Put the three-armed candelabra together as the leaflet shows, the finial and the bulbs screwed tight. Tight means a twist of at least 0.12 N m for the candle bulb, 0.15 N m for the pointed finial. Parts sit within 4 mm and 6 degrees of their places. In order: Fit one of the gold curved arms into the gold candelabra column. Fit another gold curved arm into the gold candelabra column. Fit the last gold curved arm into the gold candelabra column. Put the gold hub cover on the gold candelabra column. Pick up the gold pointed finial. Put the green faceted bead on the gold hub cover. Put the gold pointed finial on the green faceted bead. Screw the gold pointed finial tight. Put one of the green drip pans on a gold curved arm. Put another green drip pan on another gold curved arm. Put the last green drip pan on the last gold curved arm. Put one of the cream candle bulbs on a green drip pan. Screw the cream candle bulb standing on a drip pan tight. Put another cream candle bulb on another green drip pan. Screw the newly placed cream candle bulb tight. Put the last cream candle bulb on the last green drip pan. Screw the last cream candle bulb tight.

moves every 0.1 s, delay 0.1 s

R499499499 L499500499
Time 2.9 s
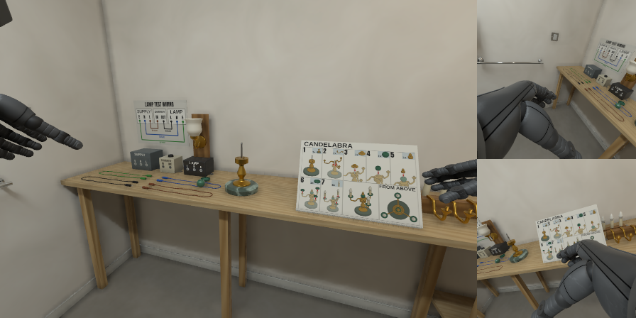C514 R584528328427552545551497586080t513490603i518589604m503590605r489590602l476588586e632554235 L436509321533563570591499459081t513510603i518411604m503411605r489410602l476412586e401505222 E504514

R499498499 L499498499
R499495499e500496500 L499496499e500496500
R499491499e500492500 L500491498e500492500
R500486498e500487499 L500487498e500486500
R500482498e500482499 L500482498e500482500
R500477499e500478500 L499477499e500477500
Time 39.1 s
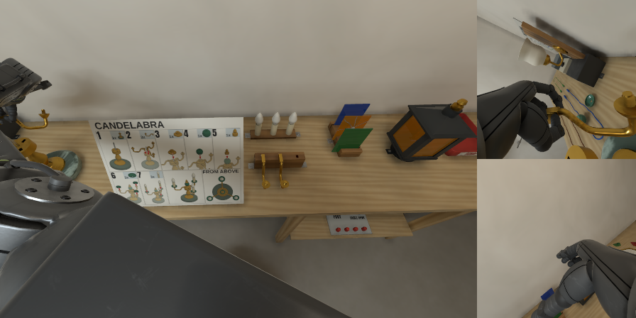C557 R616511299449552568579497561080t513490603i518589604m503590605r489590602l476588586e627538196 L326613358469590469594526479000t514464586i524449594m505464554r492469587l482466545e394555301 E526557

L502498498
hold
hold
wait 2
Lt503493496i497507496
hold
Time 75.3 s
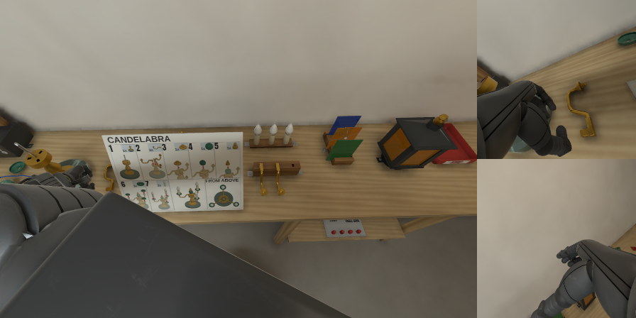C557 R616512299449552568579497561080t513490603i518589604m503590605r489590602l476588586e627538197 L372662333510599511548504413017t514481590i514440592m505464562r491466556l482467550e384569254 E526557

hold
Lt501502503i500497504m500500503
Lt501509511i501488512m499496519
Lt500520514i501477513m499476537
Lt501526509i503475507m499456537
Lt499520502i505486501m500455523
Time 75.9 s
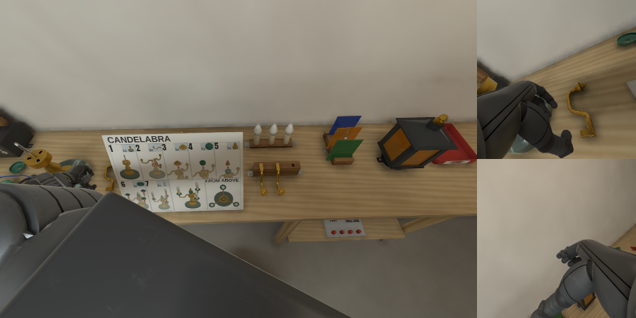C557 R616512299449552568579497561080t513490603i518589604m503590605r489590602l476588586e627538197 L372662333510599511548504412034t515490601i514427604m504460582r491466556l482467550e384569254 E526557

Lt498511499i505494499m502468507
Lm501484500
Lm501493500
hold
Lt500495501i500502501m500504500
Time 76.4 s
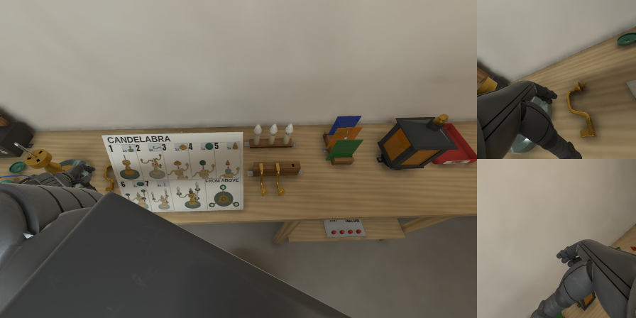C557 R616512299449552568579497561080t513490603i518589604m503590605r489590602l476588586e627538197 L372662333510599511548504412081t513510603i520411604m505411605r491466556l482467550e384569254 E526557

L500499501500501500500i500505501e501503499
L499497503500503501500e500501502
L499496507499506501500t500494501i500502500r500500499e499499506
L499495510498508502500t500500501m500501500e498496511
L499495514498511503500e497494518
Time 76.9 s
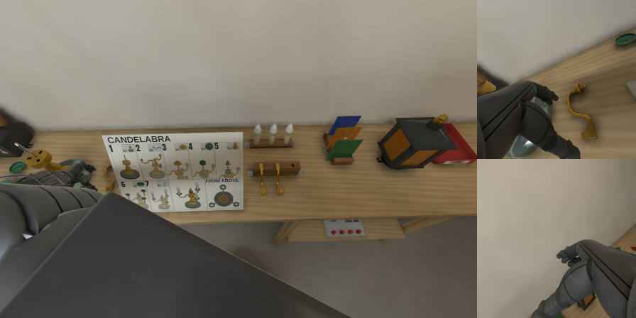C557 R616512299449552568579497561080t513490603i518589604m503590605r489590602l476588586e627538197 L372661334510599510546504411077t513505604i520416605m505415605r491466556l482467550e384569254 E526557

L499496517498513503500e497492524
L498498520498514504500e498489530
L499499521498515503500e499487536
L498501521498514504500e501486540
L494502520498512505500e504507521
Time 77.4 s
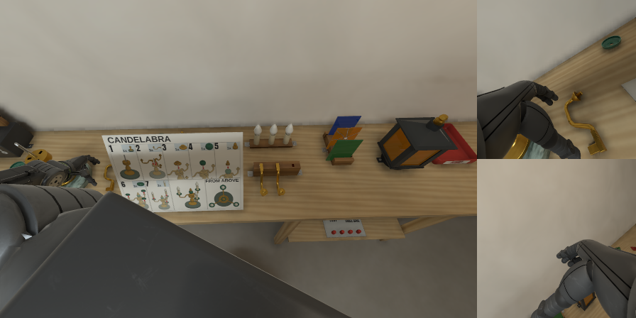C557 R616512299449552568579497561080t513490603i518589604m503590605r489590602l476588586e627538196 L371661341508600505527502404078t513505605i520416605m505416605r491466555l482467550e383566264 E526557

L495506520498512505500e510531502
L498512519498513504500e515547496
L501518516499514502500e519549501
L501521513499513502500
L501521511500510502500
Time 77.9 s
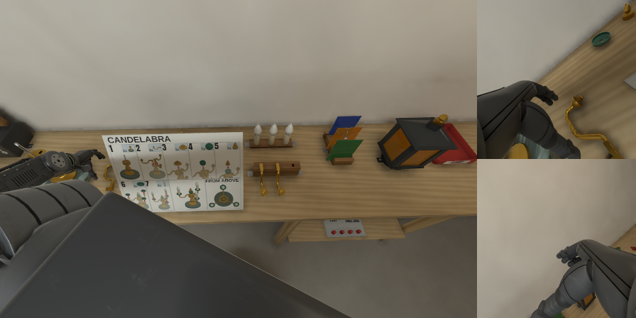C557 R616512299449552568579497561080t513490603i518589604m503590605r489590602l476588586e627538197 L369665349502600501510501401078t513505605i520415605m505416605r491466555l482467550e387576269 E526557

L501520508500508503500
L501515505500505502500
hold
hold
hold
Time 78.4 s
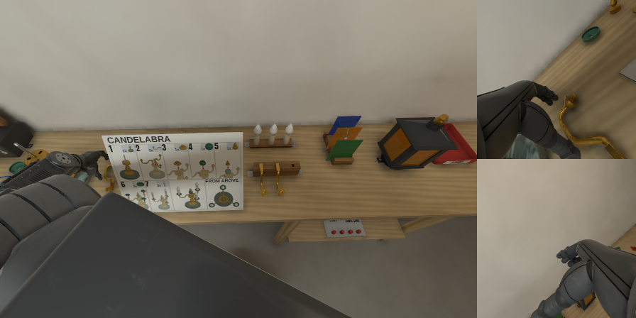C557 R616512299449552568579497561080t513490603i518589604m503590605r489590602l476588586e627538196 L369671352500600500502500400078t513505605i520416605m505416605r491466555l482467550e393587273 E526557

L500500499
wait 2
L500503499
L500507499501499500500
L501511499501498500500
L501513499502498500500
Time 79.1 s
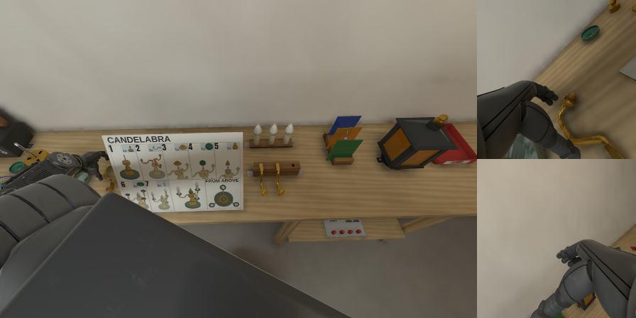C557 R616512299449552568579497561080t513490603i518589604m503590605r489590602l476588586e627538196 L370673352500600500502500400078t513505605i520416605m505416605r491466555l482467550e394588273 E526557

L501512500
L500511499501499501500
L500509500
L500508499
hold
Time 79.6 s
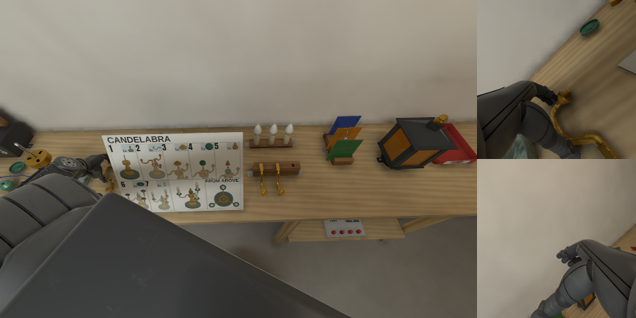C557 R616512299449552568579497561080t513490603i518589604m503590605r489590602l476588586e627538196 L370677352500600502504502400078t513505605i520415605m505416605r491466555l482467550e398592275 E526557

hold
hold
L500500499
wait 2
Lt500495500i500506500m500505500
hold
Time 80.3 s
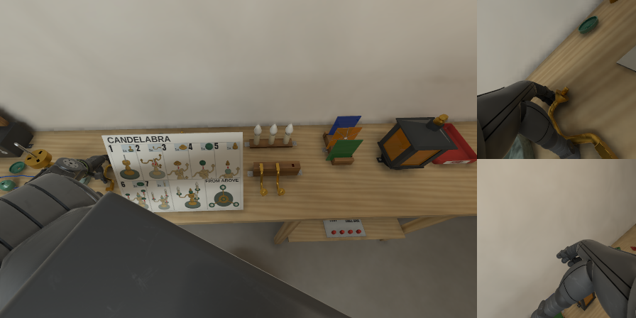C557 R616512299449552568579497561080t513490603i518589604m503590605r489590602l476588586e627538196 L370679352499600502504502400078t513506605i520416605m505416605r491466555l482467550e399593275 E526557

Li500505500m500505500
Lt500495500i500505500m500505500
Lt500494500i501500500m500505500
Li500499500m500505500
Lt500499500m500505500
Lt500495501i500503500m500502500
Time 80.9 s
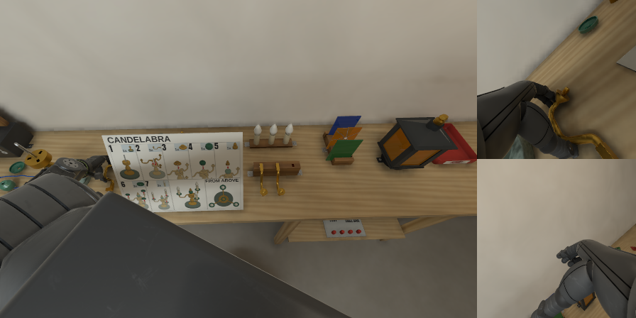C557 R616512299449552568579497561080t513490603i518589604m503590605r489590602l476588586e627538196 L370679352499600502504502400067t512502604i520422605m505423605r491466555l482467550e399593275 E526557

Lt501487501i500507501m500505500r500500499l500500499
Lt501478500i499511500m500508499r500500497l501500498
Lt501476499m500510499
Li499510500l501500498
Lt502477499m500510499r500500498l501500498
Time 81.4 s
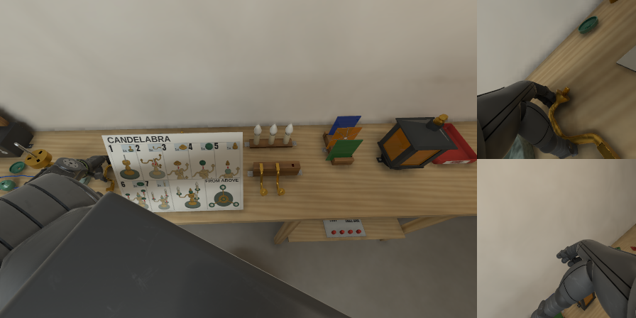C557 R616512299449552568579497561080t513490603i518589604m503590605r489590602l476588586e627538197 L370679352499600502504502400063t512500604i520424605m505425605r491466553l482467548e399593276 E526557

Lr500500498
Lr500500498l500500498
hold
Lr500500498l500500498
hold
L500500500
L500497500r500499498l500499499
L500494500
L500490500
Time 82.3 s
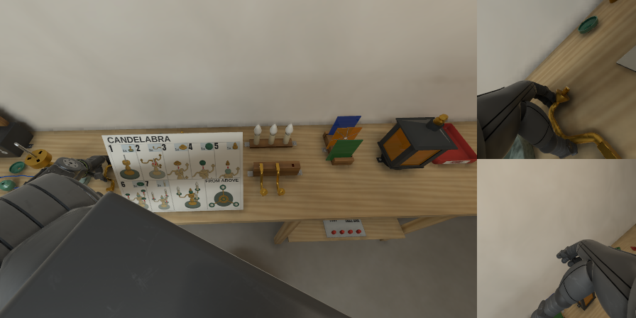C557 R616512299449552568579497561080t513490603i518589604m503590605r489590602l476588586e627538196 L370679352499600501504501400062t512499604i520424605m505425605r492466548l482466544e399593275 E526557

L500487499
L500484498t502480497i500512499m500510498r500499499l500499499
L500481499t501485496i500513498m500511498
L500480499t500488497i500512498m500511499r500499499
L500482499t499507502i501500501m500498502r500501508l501502507
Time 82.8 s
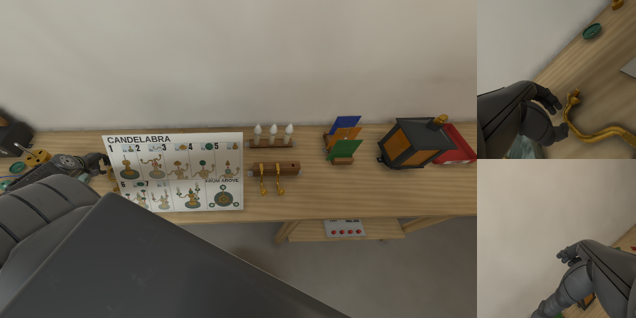C557 R616512299449552568579497561080t513490603i518589604m503590605r489590602l476588586e627538196 L370673352499600502504502400019t514472601i519440604m505441603r492465547l482465543e395589273 E526557

L500488499t499506503i501501501m500499502
Lt499505503i500501501m500502502
Li500504500m500504500
Lt500497500i500504500m500505500
Lt500496500i500504500m500505500
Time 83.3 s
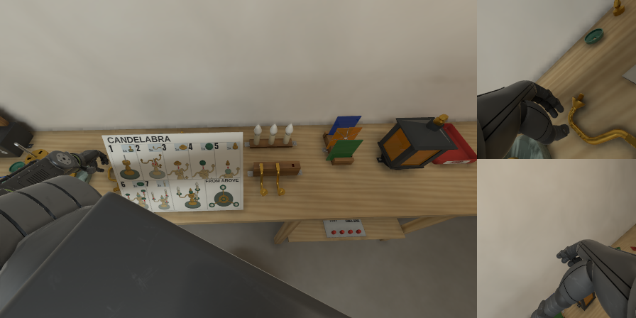C557 R616512299449552568579497561080t513490603i518589604m503590605r489590602l476588586e627538196 L370669352499600502504502400019t513475604i520444605m505444605r492466555l482467550e392584271 E526557

Li500504500
Lt500497500i500504500m500505500
Lt500497500i500504500m500505500
Lt500497500i500504500m500505500
Lt500497500i500504500m500505500
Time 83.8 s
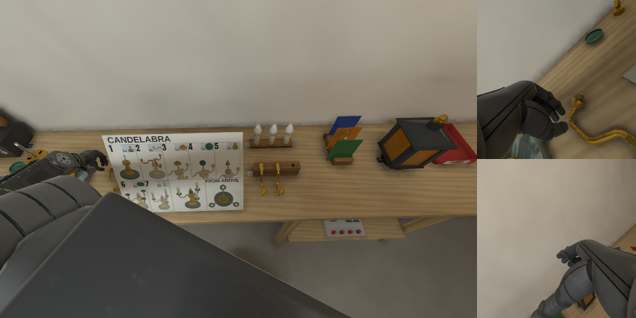C557 R616512299449552568579497561080t513490603i518589604m503590605r489590602l476588586e627538196 L370669352499600502504502400008t513471604i520450605m505450605r492466555l482467550e392584271 E526557

Lt500496500i500505500m500505500
Li500505500m500505500
Lt499496500i500505500e503506497
Lt500497500i500502500m500501500e510517492
Lt500492497i499504498m500505497r500500499l500500499e518529489
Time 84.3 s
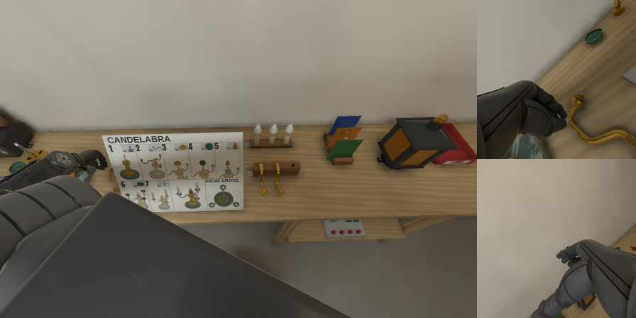C557 R616512299449552568579497561080t513490603i518589604m503590605r489590602l476588586e627538196 L370669352499600502504502400000t513466604i520456606m505458606r492466555l482467550e392585271 E526557

Lt502484494i498508497m499508496r500500497l500500498e525536490
Lt501484494i498508497m499508496l501500498e530539494
Lt500495498i499503499m499503499l501500498e534539499
L500500499t500498499i499501499m500501499r500500498l501500498e537537505
Li499502499r500500498l500500498e539534512
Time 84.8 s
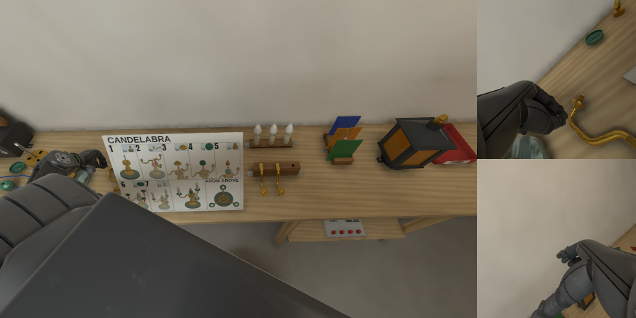C557 R616512299449552568579497561080t513490603i518589604m503590605r489590602l476588586e627538196 L370669352500600502503502400000t513463604i520458605m505459605r492466552l483467547e401598268 E526557

L500501498r500499498e534526514
L500501498l500499499e523516511
Ll500499500
hold
hold
